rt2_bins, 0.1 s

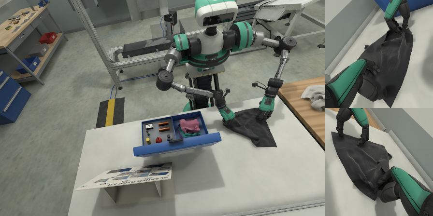R 469 12 875, 2 0 -100, 83 56 1, 0, tips 14 37 124, 20 50 125, 4 51 125, -13 47 121, -27 49 109. L 458 230 875, -1 1 -100, -83 56 1, 53, tips 15 -13 124, 21 -81 125, 4 -81 125, -12 -81 121, -28 -81 109. Base. Camera 974 -364 1781, -62 -4 -78, 12 98 -14

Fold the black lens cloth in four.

0 128 128 128 128 128 128 255 128 128 128 128 128 128 128 128 128 128 128 128 128 128 128 128 128 128 128 128 128 167 128 126 128 128 130 128 128 131 128 128 131 128 128 131 128 128 128 128
